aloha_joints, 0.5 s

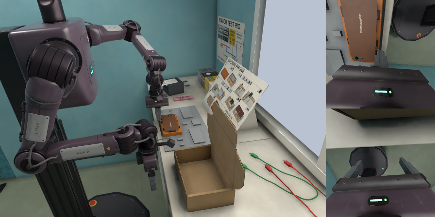R joints -30 0 -2 124 -22 -93 23, 292 -185 753, 0 0 -100, 0 -100 0, 110. L joints 85 43 -114 113 -66 -14 65, 378 164 802, 0 0 -100, -100 5 0, 0. Torso joints 730. Base. Camera 276 -855 1395, 11 88 -47, 98 -17 -8
[1.486, 0.746, -1.991, 1.968, -1.145, -0.239, 1.137, 0.00, -0.529, -0.006, -0.034, 2.157, -0.384, -1.632, 0.410, 1.00, 0.730, 0.000, 0.000, 0.000]

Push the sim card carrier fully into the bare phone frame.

[1.484, 0.735, -1.986, 1.943, -1.145, -0.229, 1.125, 0.00, -0.527, -0.006, -0.033, 2.155, -0.384, -1.633, 0.409, 1.00, 0.730, 0.000, 0.000, 0.000]
